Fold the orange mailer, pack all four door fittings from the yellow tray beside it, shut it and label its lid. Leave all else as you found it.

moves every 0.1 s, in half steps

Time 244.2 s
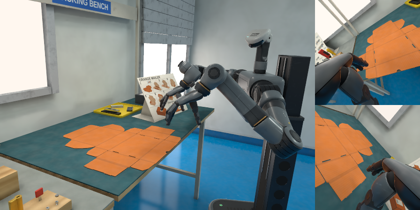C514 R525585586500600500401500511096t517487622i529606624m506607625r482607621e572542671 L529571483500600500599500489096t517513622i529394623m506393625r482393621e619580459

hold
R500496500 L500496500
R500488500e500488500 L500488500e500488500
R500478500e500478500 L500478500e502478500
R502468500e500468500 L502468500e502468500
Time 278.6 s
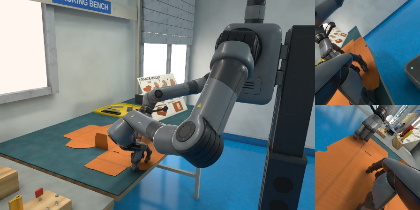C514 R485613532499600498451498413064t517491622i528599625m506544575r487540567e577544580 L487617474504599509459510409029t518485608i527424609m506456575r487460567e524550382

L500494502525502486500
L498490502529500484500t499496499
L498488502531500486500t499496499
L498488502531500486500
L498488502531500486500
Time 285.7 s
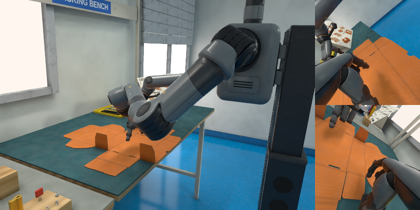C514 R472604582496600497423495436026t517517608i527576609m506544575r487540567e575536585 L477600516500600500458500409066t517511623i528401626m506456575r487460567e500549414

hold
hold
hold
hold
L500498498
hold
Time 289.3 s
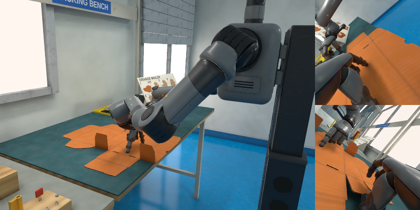C514 R472610581458584466436446446026t518517607i527576609m506544575r487540567e577548576 L477614516499600500458499409071t517512622i529394623m506456575r487460567e503552418

R495482492489500511500
R493478490494500506500 Lt500494502i500504501
R491478489 Lt500493502
R491488489 L500514496i499505501
Rt501501500 Li499506502
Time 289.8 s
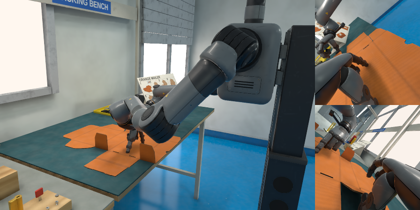C514 R471605579455581463438441448025t518518607i527576609m506544575r487540567e579549577 L477614516500600500458500409071t517512622i529395623m506456575r487460567e503552418

R496502494 Lt500492502i499508502
Rt500500501 Li499510503
R496500494 Li499511503
R491490487 Lt501491502i499513503
R486480479 Li499513503
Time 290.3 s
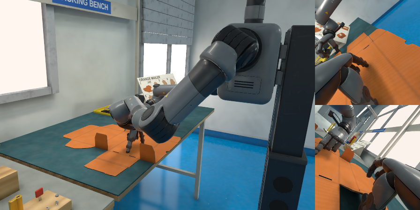C514 R471603578455581463438441448026t517518607i527576609m506544575r487540567e580549577 L477614517500600500458500409069t517512622i529397624m506456575r487460567e503552418

R484474471500498498500t501500501e511494509 Lt501490502i499514503
R481472465502498496500e509492511 Li499515503
R475474458504500494500t501499501e505492510 Lt501492502
R475482456507500491500 Lt500494501
R475496454509500489500
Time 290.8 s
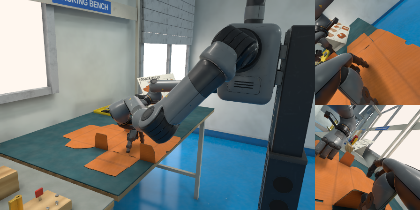C514 R466597569459584465435446446026t518517608i527576609m506544575r487540567e581547579 L477614517500600501458501409067t517511622i529399625m506456575r487460567e503552418

R473514454511502487500 Lt500495501
R473530454513502485500
R472540452515500483500t499500500
R473546454511500487500
R477548462507500491500
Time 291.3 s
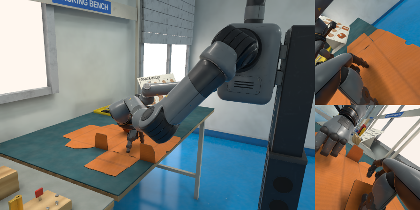C514 R459607555472593476429463441026t517517608i527576609m506544575r487540567e573546577 L477614517500600501458501409066t517510622i528400625m506456575r487460567e503552418

R484544471506500494500
R487534483
R493520492
R498504500
R507472518498500502500e518488521 Lt501496500
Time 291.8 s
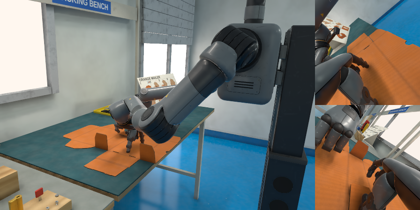C514 R457612552473594478428465440026t517517608i527576609m506544575r487540567e569547573 L477614517500600501458501409066t517510622i528400625m506456575r487460567e503552418

R517444535496500504500e533480536
R521448547500500500500e533476536
R524462550504500494500 Lt501495501
R520470549507500491500
R521470543509498487500
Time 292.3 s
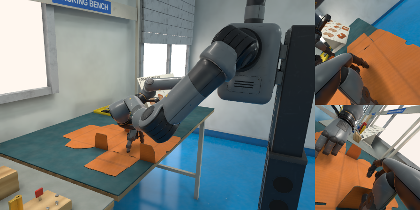C514 R464599565476595481427469439026t517517608i527576609m506544575r487540567e577541582 L477614517500600501458501409065t517510622i528401625m506456575r487460567e503552418

R532456528513492485500
R549448514515486483500
R575470505511480485500
R596498499507474489500
R606516490506474494500e568480521
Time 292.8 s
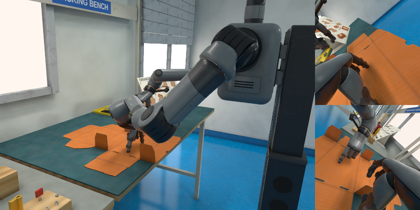C514 R484591568490599489436485425026t517517608i527576609m506544575r487540567e587532591 L477614517500600501458501409065t517509622i528401625m506456575r487460567e503552418

R603522480506478494500
R600528471504484494500
R598532467504486496500
R598532465504488496500
R598532465504490494500
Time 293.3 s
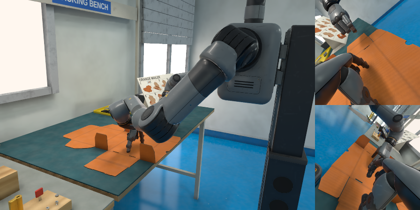C514 R512599560495600493447491416026t517517608i527576609m506544575r487540567e607527594 L477614517500600501458501409065t517509622i528401625m506456575r487460567e503552418

R598532465504490494500 Lt500496501
R590530467504488496500e550464502
R553518480e526476502
R516506495 L497518492
hold
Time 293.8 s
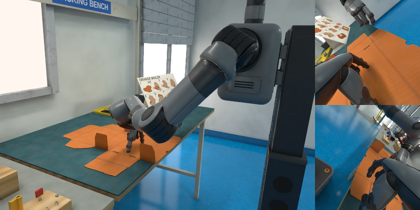C514 R528604554497600495452494413026t517517608i527576609m506544575r487540567e618520594 L477614517500600501458501409064t517509622i528401625m506456575r487460567e503552418

hold
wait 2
R496502500
R494502500
hold
hold
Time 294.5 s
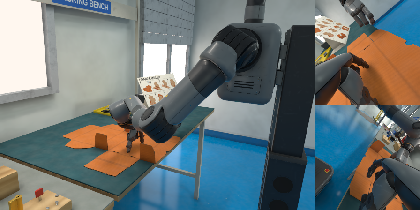C514 R528604554497600495452494413026t517517608i527576609m506544575r487540567e617521594 L477614517500600501458501409064t517509622i528401625m506456575r487460567e503552418

hold
Lt501497500
hold
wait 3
R498532504496500502500
R496558506492500505500
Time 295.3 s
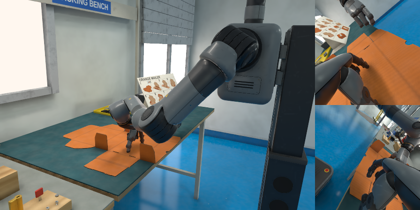C514 R528607555496600494452493413026t517517608i527576609m506544575r487540567e617522593 L477614517500600501458501409064t517509622i528401625m506456575r487460567e503552418

R496552502492500503500 Lt500497501
R496534498
R496526494500500500500
R496524494
R493514492
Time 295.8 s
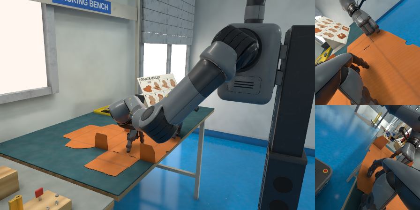C514 R527617554495599491452489413026t517517608i527576609m506544575r487540567e616530591 L477614517500600501458501409064t517509622i528402626m506456575r487460567e503552418

R491506489 Lt500496501
R491506485
R491506487
R493506488
R495506490
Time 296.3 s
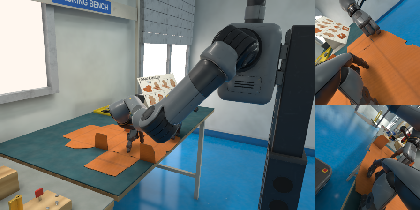C514 R526617552495600492452491413028t518515608i527576609m506544575r487540567e615531590 L478614517500600501458501409064t517509622i528402626m506456575r487460567e503552418

hold
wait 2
R498500494486500507500t500502499
R500494498475500514500t499503499
R500490500469500514500
R498488498469500514500t500503499 Lt501497500
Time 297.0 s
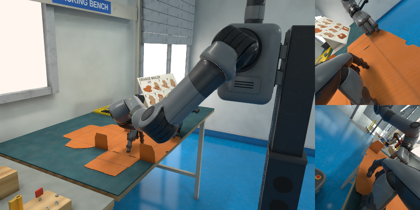C514 R526615552489598481453478415028t517516608i527576609m506544575r487540567e617532589 L477614517500600501458501409063t517509622i528403626m506456575r487460567e503552418

R496486498471500516500
R496486498471498516500t500503499 Lt501497501
R496488498469498516500 Lt501496501
R498488498471500514500t500503499
R496484496479500512500t500503499
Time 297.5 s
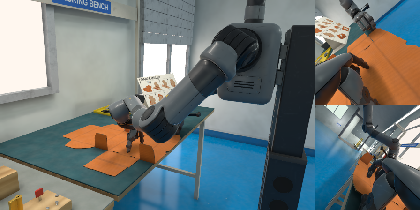C514 R526611553474585454459447426027t517516607i527576609m506544575r487540567e620540583 L477614517500600501458501409063t517509622i528404626m506456575r487460567e503552418

R491480493486500507500e498506496 Lt501497501
R491478487492500503500e500494504
R491478485
R491486487 Lt501497500
Rt500502500
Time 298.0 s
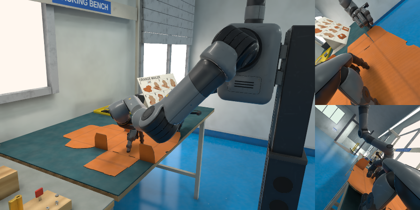C514 R526606552472582450460442429026t517517607i527576609m506544575r487540567e621538584 L477614517501600501458501409063t517509622i528404626m506456575r487460567e503552418

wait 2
Rt500501501
hold
R493496488
R491484483t499501501
R486474475
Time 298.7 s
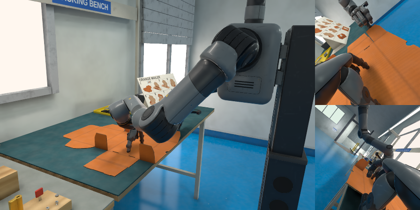C514 R525604551472582449460442429026t517517607i527576609m506544575r487540567e622538584 L477614517500600501458501409062t517508622i528404626m506456575r487460567e503552418

R482470467500500500500
R477472460504500498500t500500502
R475478454508500495500
R472490450510500493500
R472510448511500491500t499498502e471496512
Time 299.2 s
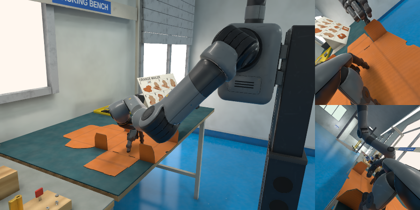C514 R520596541475585454459448425022t518521606i527576609m506544575r487540567e620534587 L477614517500600501458501409062t517508622i528404626m506456575r487460567e503552418

R472530448515500491500t499495503e463502511
R472546448517500489500t499493503e456510505
R472542450517500491500t500497501e454514501
R477544456514500495500e460520495 L500520494
R481544463508500497500t500499500
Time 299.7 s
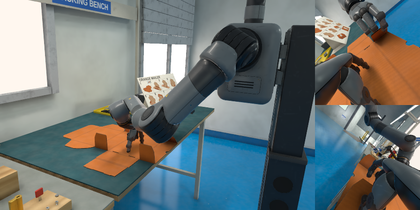C514 R514605529482593467456462419028t517515609i527576609m506544575r487540567e608537588 L477614517500600501458501409062t517508622i528404626m506456575r487460567e503552418

R486540475506502498500t500500499
R489530487t501500499
R494514496502500500500
R503492508498500500500t500501500
R512460525494500502500t500501500
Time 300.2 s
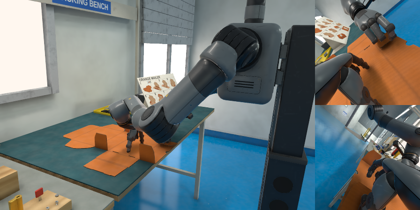C514 R512612524484594470455466418028t517515608i527576609m506544575r487540567e605540587 L477614517500600501458501409062t517508622i528404626m506456575r487460567e503552418

R517442541
R522452549502500500500
R524466548508500495500 L497520492
R519470547512498493500
R517466535515498489500
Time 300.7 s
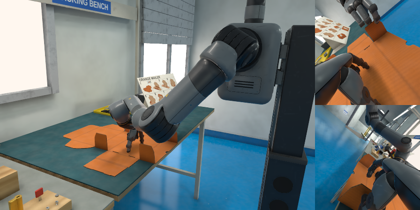C514 R519599537485595474454470417027t517516608i527576609m506544575r487540567e613527592 L477614517500600501458501409062t517508622i528404626m506456575r487460567e503552418

R510452521523500484500
R509456511529500482500
R510482505533500482500
R508500503527500484500
R500502502514500493500 Lt500498500
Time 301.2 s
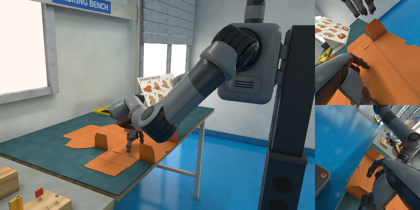C514 R522592541498600497452496413027t517516608i527576609m506544575r487540567e611517596 L477614517500600501458501409062t517508622i528404626m506456575r487460567e503552418

R498502500 L500520494
Lt500498501
hold
hold
hold
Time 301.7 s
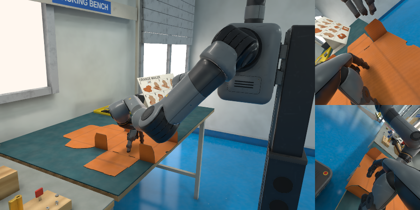C514 R523592541500600500452500412027t517516608i527576609m506544575r487540567e610518596 L477614517500600501458501409062t517508622i528404626m506456575r487460567e503552418

hold
Lt500498500
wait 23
Lt501498500
R496514500t500506500i500494500
R496536496t500511500i499489500
R496552494t500504499i500496499r500500499
R494556494t500498500i500499500r500500499e487530493
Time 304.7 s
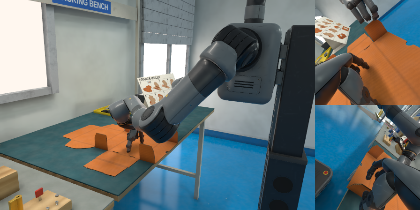C514 R522598540500600500452500412015t517524608i526568609m506544575r487540567e609522595 L477614517500600501458501409062t517508622i528404626m506456575r487460567e503552418

R494544496t500499500i500497500r500501500
R496520498t500501500r500500501
Rt500504500
Rt500505500
hold
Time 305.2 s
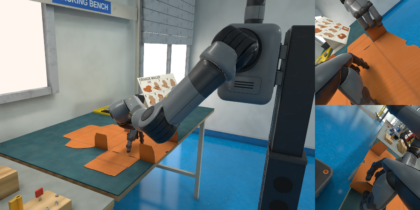C514 R522604540500600500452500412013t517525608i526565609m506544575r487540567e608525594 L477614517500600501458501409062t517508622i528404626m506456575r487460567e503552418

Rt500505498i499494497m500500499r500500498
Rt500501500i500497500m500500501r500500499
Rt500502501i500496501
Rt500502501i500497502m500500501r500500501
Rt500503500i500495500
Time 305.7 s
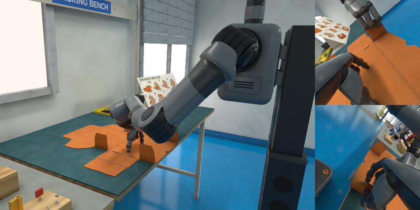C514 R522604540500600500452500412006t517529608i525560609m506544575r487540566e608525594 L477614517500600501458501409062t517508622i528404626m506456575r487460567e503552418

Rt500504500i500495500 Lt500498501
Rt500504500i500495500
Rt500504500i500495500
Rt500501499i500498499m500500499
Rt501506496i500495495m500500497r500500498 L497520492
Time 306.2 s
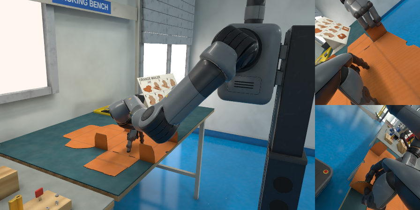C514 R522604540500600500452500412000t517534608i524553609m506544575r487540567e608525594 L477614517500600501458501409062t517508623i528404626m506456575r487460567e503552418

Rt502512493i499490492r500500497
Rt502515492i499489492m500500497r500500497
Rt502514493m500500497r500500497
Rt502516493i499488493m500500497r500500497
Rm500500497r500500497
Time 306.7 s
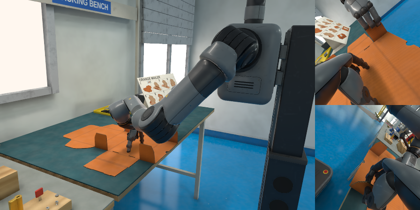C514 R522604540500600500451500413000t517535607i524550607m506545572r487540562e608525594 L477614517500600501458501409062t517508623i528404626m506456575r487460567e503552418

Rt502516492m500500497r500500497
Rm500500497r500500497
R482494501
R462486501i499488491m500500497r500501498
R449484510
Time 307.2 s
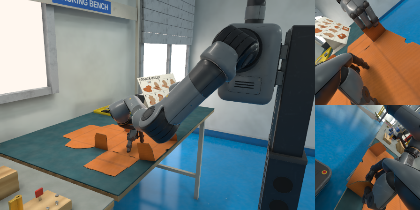C514 R518602539500600500451500413000t517535608i524550607m506546568r487541558e606526594 L477614517500600501458501409062t517508623i528404626m506456575r487460567e503552418

R443488520i499488492m500500497r500501499
R444494526
R444502530m500500498r500501499 L500520494496500500500
R444510530
R446520528m500499498r500501499
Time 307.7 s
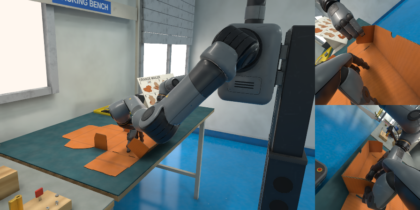C514 R504601545500600500452500413000t517536608i524550607m506546565r486542556e596529593 L477614517500600501458501409061t517508623i528405626m506456575r487460567e503552418

R452528526
R456534523 Lt501498500
R467530518
hold
Lt501497501
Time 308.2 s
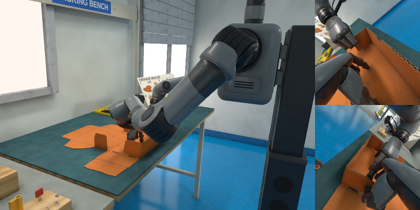C514 R497606549501600500452500412000t519536607i524550608m506546562r486543556e589533591 L477614517500600501458501409061t517508622i528404626m506456575r487460567e503552418

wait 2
Rt500513493i499489492 Lt501498500i499507501
Rt500506497i500495497
Rt500499500i500501500m500500501
Lt501497501
Rt500498500i500502500
Rt500498500i500502500
Rt500496500i501505500r500500501
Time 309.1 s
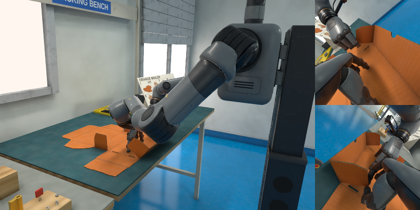C514 R497607549500600500452500412000t519533607i524552608m506546563r486543556e589533591 L477614517500600501458501409062t517508623i528405626m506456575r487460567e503552418

Rt499491501i501513501m500499505r500499505 Lt500498500
Rt499487500i502517501m500500506r500497506
Rt499486502i502518501m500500506r500498507
Rm500500505r500499505
Rt500496499m500499504r500500504 Li499508501
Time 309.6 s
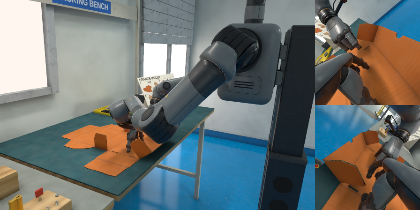C514 R497607549500600500452500412026t518517609i526574609m506545571r487540564e589533591 L477614517500600501458501409062t517508622i528404626m506456575r487460567e503552418

Rm500499504
Rt500500499
hold
R500478504
R503446510
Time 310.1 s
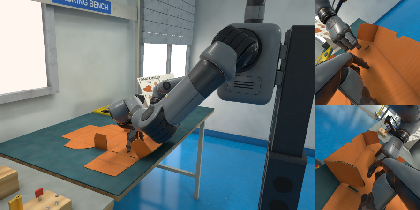C514 R497605550500600500452500412027t518516608i527576609m506544575r487540566e589532591 L477614517500600501458501409062t517508622i528404626m506456575r487460567e503552418

R508432522
R513438535
R518470557498500500500
R526512580496500500500
R529536594494500500500
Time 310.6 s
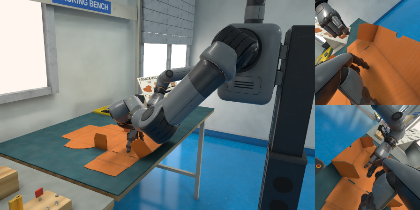C514 R501593560499600499452499412027t518516608i527576609m506544575r487540566e597524595 L477614517500600501458501409062t517508622i528404626m506456575r487460567e503552418

R529540598e520496501
R529542596496500500500e514498499
R529540594496500502500
R521528565
R508514527
